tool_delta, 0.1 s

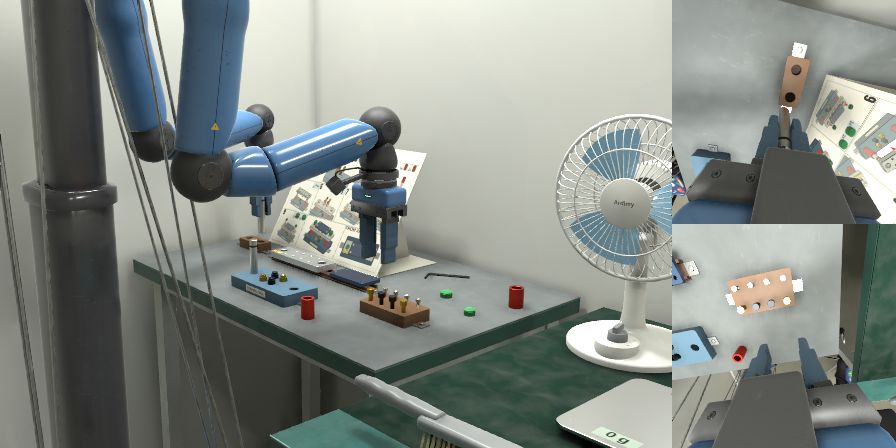R 74 369 1352, 0 100 0, 64 0 -77, 41. L -186 404 1885, 0 100 0, 76 0 64, 18. Base. Camera 511, 0 23 97, 100 0 0

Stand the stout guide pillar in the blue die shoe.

R500500500500500500500 L457479491500500500482 B500500500
